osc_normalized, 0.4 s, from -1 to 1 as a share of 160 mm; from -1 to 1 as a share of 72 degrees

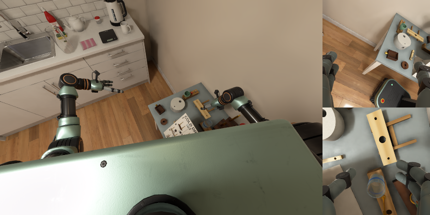R 381 -414 190, 16 3 -99, 1 -100 -3, 67, tips 0 -43 146, 12 42 147, -12 42 147. L 575 213 315, 26 -70 -67, -75 -58 31, 126, tips 0 75 145, 12 -74 147, -12 -74 147. Base. Camera 112 -15 891, 42 -7 -90, -16 -99 0

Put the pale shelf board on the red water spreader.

[0.002, 0.008, 0.003, 0.000, 0.000, 0.000, -0.08, 0.000, 0.000, 0.000, 0.000, 0.000, 0.000, 0.000, 0.000, 0.000, 0.002, 0.009, -0.003, 0.000, 0.000, 0.000, -1.00, 0.000, 0.000, 0.000, 0.000, 0.000, 0.000, 0.000, 0.000, 0.000, -0.009, -0.025, 0.011]
